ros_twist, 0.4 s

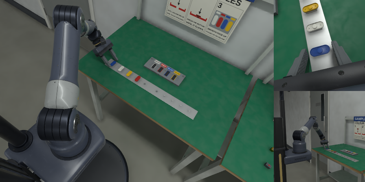R 538 178 24, -1 -67 -74, -100 1 0, 54. Base. Camera -13 -318 849, 48 27 -84, 57 -82 7

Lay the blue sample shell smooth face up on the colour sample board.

twist: {linear: {x: 0.001, y: 0.000, z: -0.008}, angular: {x: 0.00, y: 0.00, z: 0.00}}
gripper: {position: 0.054}
cmd_vel: {linear: {x: 0.000, y: 0.000}, angular: {z: 0.000}}
